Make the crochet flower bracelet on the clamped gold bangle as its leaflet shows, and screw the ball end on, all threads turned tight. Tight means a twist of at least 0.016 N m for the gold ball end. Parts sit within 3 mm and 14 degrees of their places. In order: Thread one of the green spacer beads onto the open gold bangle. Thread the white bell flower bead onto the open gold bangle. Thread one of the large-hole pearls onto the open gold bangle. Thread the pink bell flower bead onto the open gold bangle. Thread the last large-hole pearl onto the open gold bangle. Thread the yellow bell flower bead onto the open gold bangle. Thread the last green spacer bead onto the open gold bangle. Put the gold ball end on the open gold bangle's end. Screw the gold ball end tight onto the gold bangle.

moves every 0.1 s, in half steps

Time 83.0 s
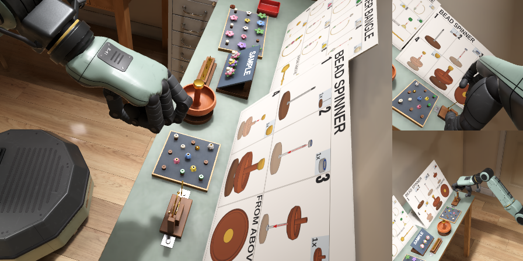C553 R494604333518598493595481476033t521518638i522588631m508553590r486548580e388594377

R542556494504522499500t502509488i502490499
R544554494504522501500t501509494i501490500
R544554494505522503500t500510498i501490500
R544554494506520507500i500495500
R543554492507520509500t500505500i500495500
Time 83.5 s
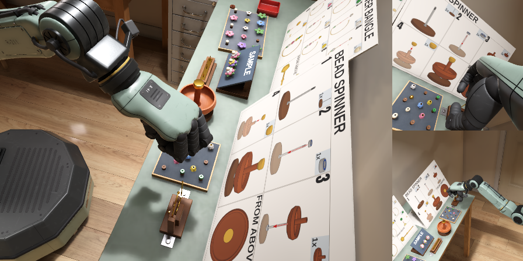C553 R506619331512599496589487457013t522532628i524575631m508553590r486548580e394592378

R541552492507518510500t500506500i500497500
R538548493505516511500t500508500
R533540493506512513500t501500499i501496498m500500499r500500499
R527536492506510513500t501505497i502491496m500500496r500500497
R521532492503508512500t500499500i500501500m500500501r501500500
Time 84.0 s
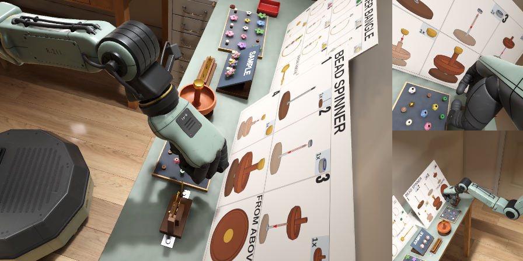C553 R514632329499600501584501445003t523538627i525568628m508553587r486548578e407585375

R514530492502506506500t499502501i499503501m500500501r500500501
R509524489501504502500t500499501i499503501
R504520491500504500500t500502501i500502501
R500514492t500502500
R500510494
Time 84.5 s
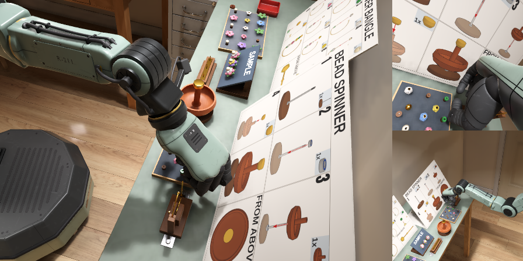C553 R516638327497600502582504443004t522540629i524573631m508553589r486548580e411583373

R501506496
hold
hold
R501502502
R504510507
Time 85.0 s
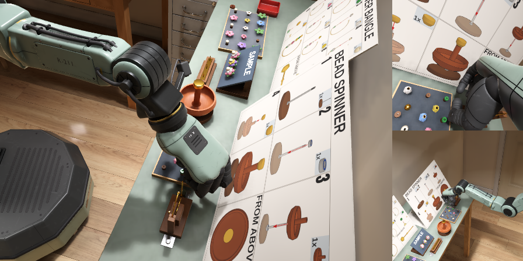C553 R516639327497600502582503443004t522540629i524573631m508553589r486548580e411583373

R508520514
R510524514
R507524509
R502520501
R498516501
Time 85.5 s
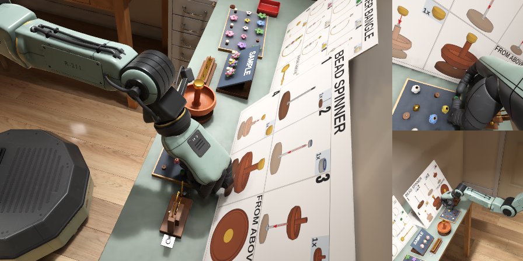C553 R518645329497600502582504443004t522540629i524573631m508553589r486548580e412582374

R498510501
R500506500
hold
hold
Rt500501500i500498500
Rt500504500i500495500
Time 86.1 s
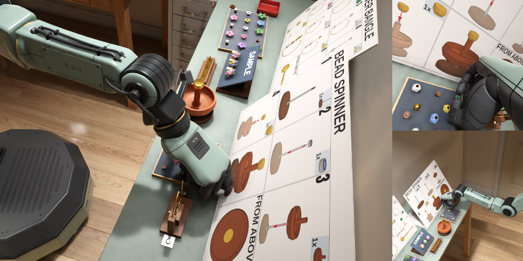C553 R518646329497600502582503443003t522540629i524572631m508553589r486548580e412582374

Ri500495500
Rt500504500i500495500
Rt500503500i501495500
Rt500499500i500499500
Rt500501498i500498498m500500499r500500499
Rt500502498i500497497m500500496r500500496
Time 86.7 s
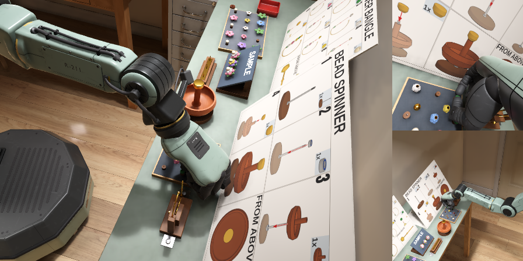C553 R518646329497600502582503443000t522543629i525567631m508552589r486548580e412582374

hold
R500498500t501504499i501496499m500500496r500500496
R500492500t501503499i501497499m500500496r500500497
R500484500i500498500m500500496r500500497
R500478500t500502499i500498499r500501498
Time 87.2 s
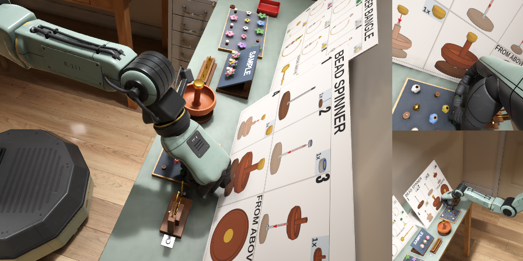C553 R518644329497600502582503443000t522544628i525567631m508553583r486548574e412582374

R500470500
R500468500
R500480500
hold
hold
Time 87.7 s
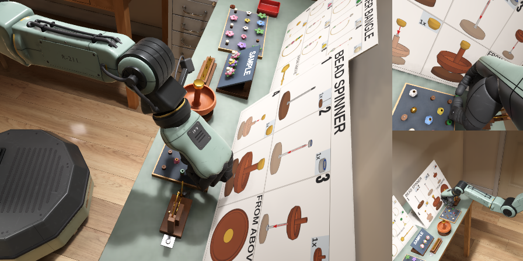C553 R518639329497600502582503443000t522544628i525567631m508553581r486549573e412582374

R499478498
R496456493500504500500
R484442480500506500500
R472438467500506500500
R461442453499508498500t501503499
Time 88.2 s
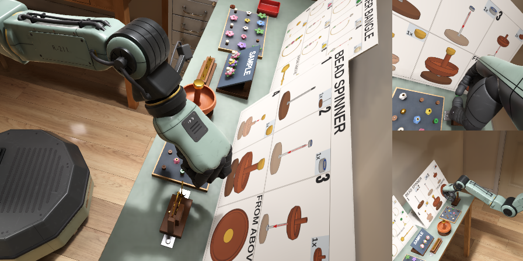C553 R514627325498600502580503440000t522544628i525567631m508553581r486549573e411583373

R457452446499508498500i501497498m500500499r500501499
R461470453500506500500t501504499m500501498r500501498
R471484465i501496498m500501497r500501497
R484498482499502502500m500501497r500501497
R496506493t500502499i500498499m500500499r500500499
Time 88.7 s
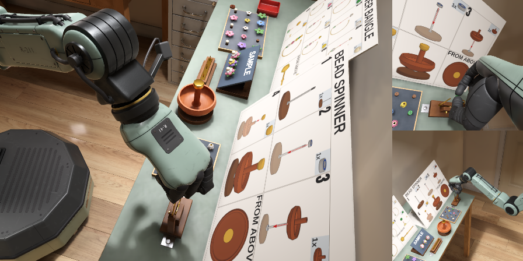C553 R506619314499600501577502436000t523544629i525567631m508554579r486551570e407584369

Rm500499501r500500501
R500502500m500499503r500499502
Rr500499502
hold
hold
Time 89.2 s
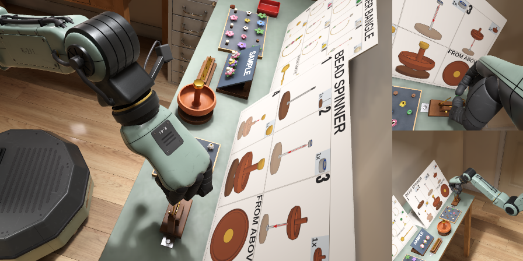C553 R506620313499600501577502436000t522544629i525567631m508553581r486550572e407584369

R503502503
R506506507
R507506509
R506504507
R503504503
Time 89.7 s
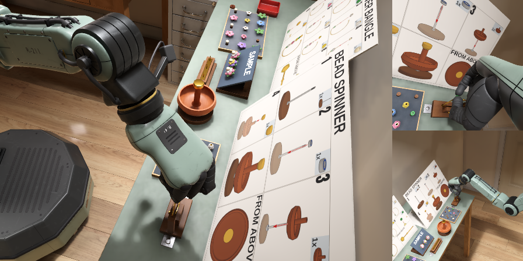C553 R507622315499600501577502436000t522544629i525567631m508553581r486550572e408584370

R500504500
R500504500
R500504500
R500506500
R500508500
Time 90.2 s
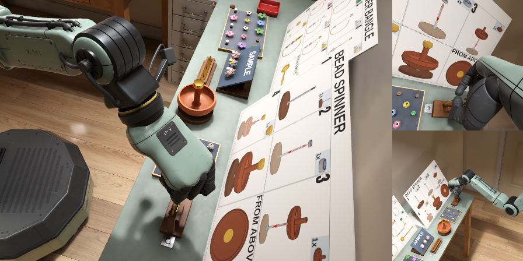C553 R507623315499600501577502436000t522544629i525567631m508553581r486550572e407584370

R500508500
R500508500
R500510500
R500510500
hold
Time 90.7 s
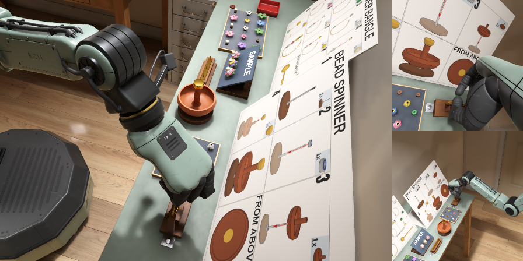C553 R507626315498600501577502436000t522544629i525567631m508553581r486550572e407584370

hold
hold
R498504501
R500508500
R500508500
R500506500t500501499m500500501r500500501
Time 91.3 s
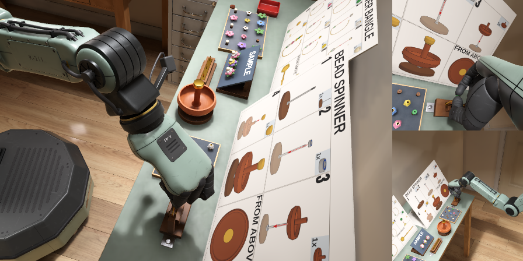C553 R507627315499600501577502436000t522544629i525567631m508553581r486550572e407584370

Rt500501500i500499500
R500502500t500499500i500501500m500500499r500500499
Rm500500499r500500499
Rt500499500i500502500
Rt500496500i499505500m500500503r500499503
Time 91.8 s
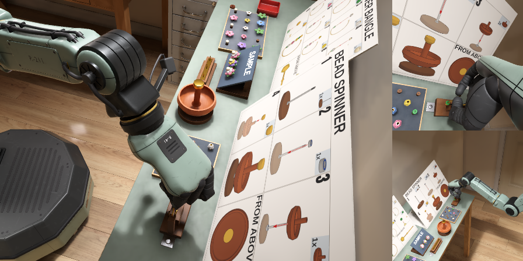C553 R507628315499600501577502436000t522543629i525568631m508553581r486550572e407584370

Rm500500506r500499505
Rt500498500m500500507r500499506
Rm500500505r500500505
hold
Rm500500502r500500502
hold
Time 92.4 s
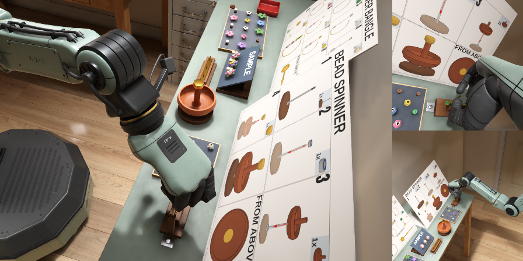C553 R507628315499600501577502436003t522540629i524573631m508552589r486548579e407584370

hold
R500496500
R500490500
R500474500
R501464504499500498500
R509470523498498492500
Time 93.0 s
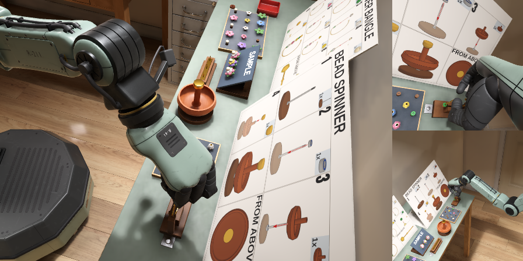C553 R507622315499600501577501436003t522540629i524573631m508552589r486548580e407584370

R517490545495494489500
R528520567494492487500
R536546581494490487500
R541554586499490496500
R543550585504492507500
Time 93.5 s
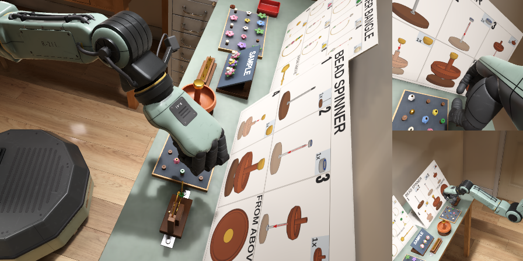C553 R516629334508600497581492442003t522540629i524573631m508552589r486548580e404588379

R537540571503492512500
R528530552503494512500
R515526531504496507500
R508522514
R502514506500498500500
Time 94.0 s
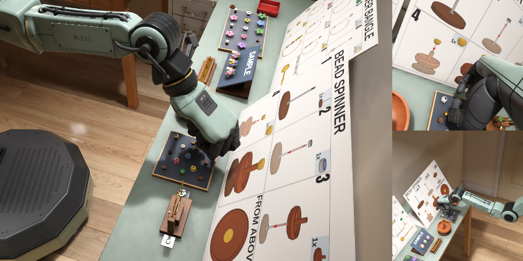C553 R522638346500600500584500445003t522540629i524573631m508552589r486548580e411585382

hold
hold
R504510507
R508522514
R508526514
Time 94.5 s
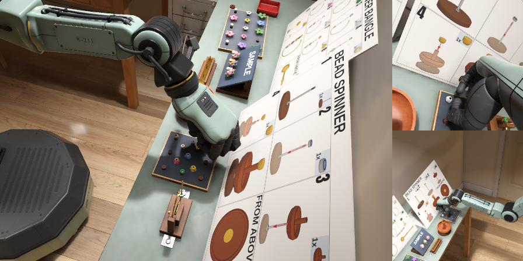C553 R523641348500600500584500446003t522540629i524573631m508552589r486548580e411584382

R507524509
R503520503
R500516500
R500510500
R500506500
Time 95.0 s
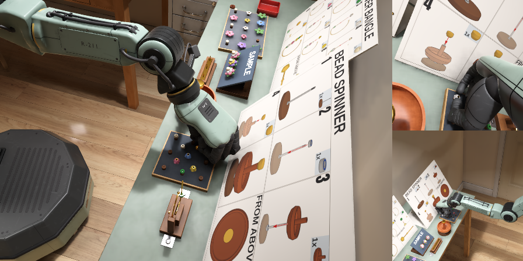C553 R523646349500600500584500446003t522540629i524573631m508552589r486548580e412584383

hold
hold
Rt500502500i500497499
Rt500505500i501494500
hold
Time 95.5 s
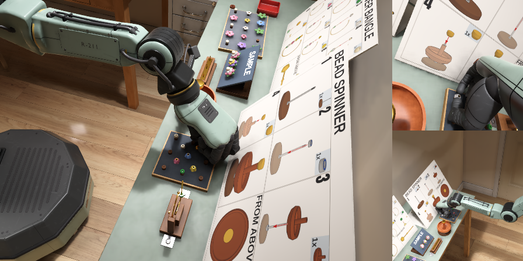C553 R523646349500600500584500446000t522542629i524570631m508552589r486548580e412584383

Rt500499500i501495500
Rt500501498i500499498
Rt501504497i501497497m500500497r500500497
Rm500500496r500500496
R500496500t501505498i501496498
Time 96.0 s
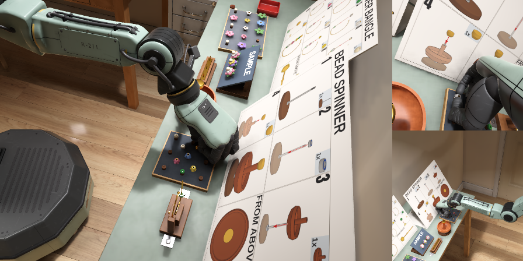C553 R523646349500600500584500446000t522542628i525568630m508552587r486548577e412584383

R500492500m500500496r500500497
R500484500m500500496r500500497
R498478501m500500496r500500497
R498472501m500500496r500501497
R500470500m500500496r500501497
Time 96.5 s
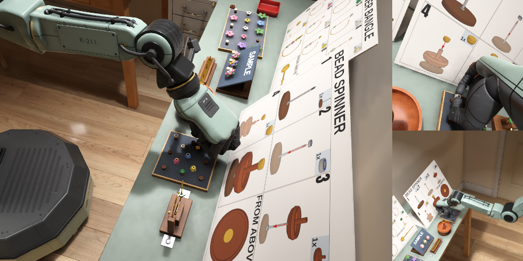C553 R523641349500600500584500446000t523542628i525568630m508552581r486549573e411584383

R500480500
R500492500m500501497r500501497
hold
hold
R499480496499496498500m500501499r500501498
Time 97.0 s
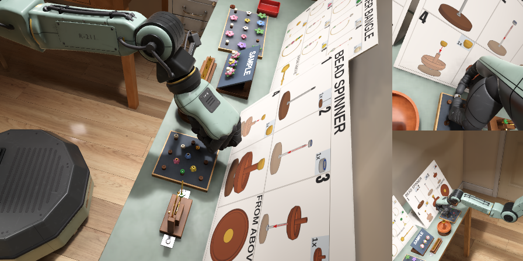C553 R523639349500600500584500446000t523542628i525568630m508553577r486550569e412584383

R495458491498492494500
R485454477496484487500
R475458465493478483500
R473464456492472486500
R475470449493468490500
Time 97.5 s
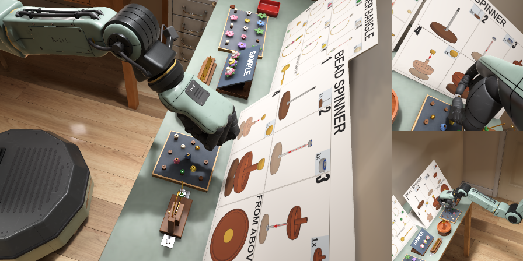C553 R520627342512599496592487462000t523542628i525568630m508554576r486551567e403588380

R474478447494468495500
R476480446494468502500
R476480446498466509500
R476482446502468514500
R478482446506472519500
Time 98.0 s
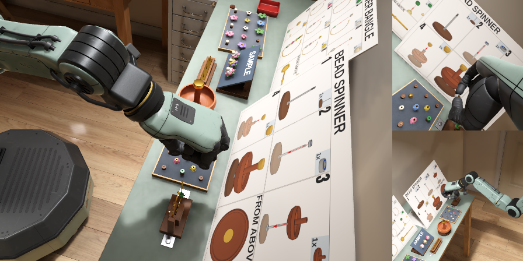C553 R513621327510599496599490493000t523542628i525568630m508554576r486551567e404585369

R480484445506476521500
R479492450504482513500
R480502458504486505500
R486510475
R495510491
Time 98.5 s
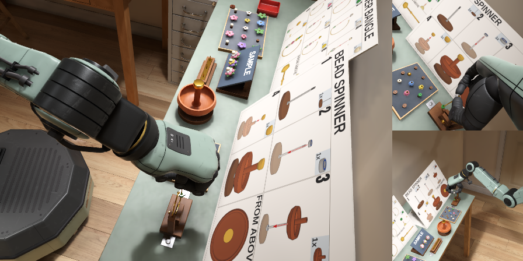C553 R508620315500600501600500509000t523542628i525568630m508554576r486551567e409578358

R498508501
R501504502498500501500
hold
hold
hold
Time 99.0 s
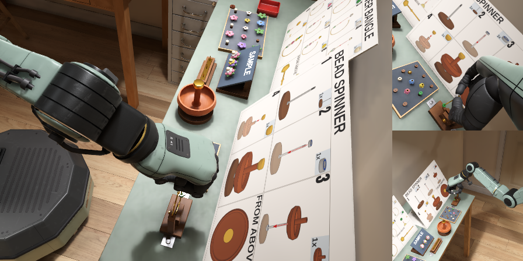C553 R507622315500600500600500509000t523542628i525568630m508554576r486551567e409578358

R500502500
R500506500
R500508500
R499508498
R500508500
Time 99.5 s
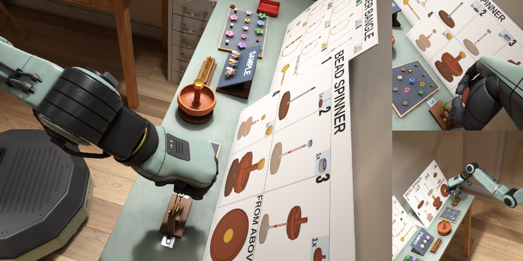C553 R507623315500600500600500509000t523542628i525568630m508554576r486551567e409578358

R500508500
R500510500
R500510500
hold
hold
hold
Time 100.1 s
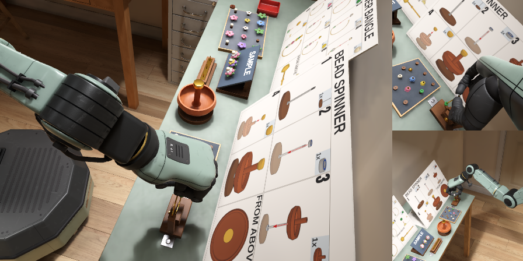C553 R508626315500600500600500509000t523542628i525568630m508554576r486551567e409578358

R498508501
R498514501
R500516500
R500512500t501503499i500497499
Rt500501500i500499500
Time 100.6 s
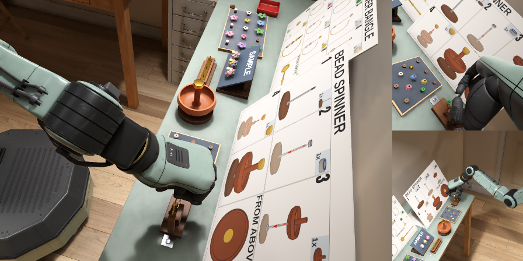C553 R508629315500600500600500509000t523543628i525568630m508554576r486551567e409578358

Rt500499500i500501500
hold
R500502500t500499500i500501500
Rt500499500i500501500
Rt500498500i500502500
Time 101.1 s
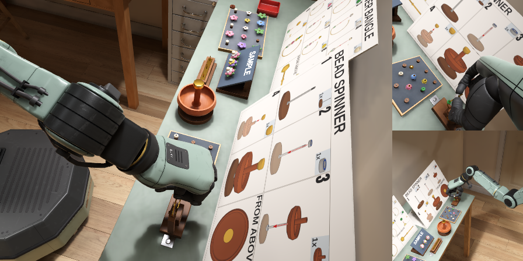C553 R507629315500600500600500509002t523541629i525570631m508554576r486551567e409579358

hold
Rt500499500i500502500m500499504r500499504
Ri499501500m500500507r500498507
Rm500500507r500498509
Rm500500507r500498507
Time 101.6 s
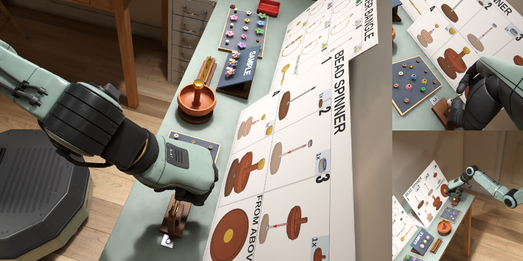C553 R507629315500600500600500509004t522540628i524572631m508554582r486549574e409579358

R500498500m500500503r500499505
R500494500m500500503r500500503
R500488500m500500502r500500502
R500470500
R499452502m500500502r500500501
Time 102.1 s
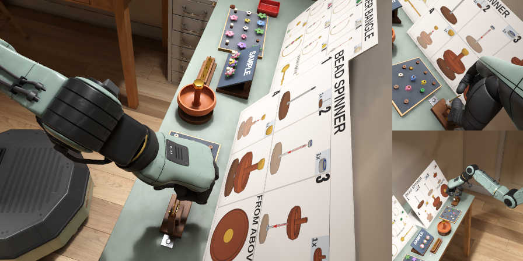C553 R507625315500600500600500509004t522540628i524572631m508553587r486548579e409578358

R496446516498506494500
R493454535497512488500m500499502
R489478557496518485500
R488500574495526483500
R485518579498530486500
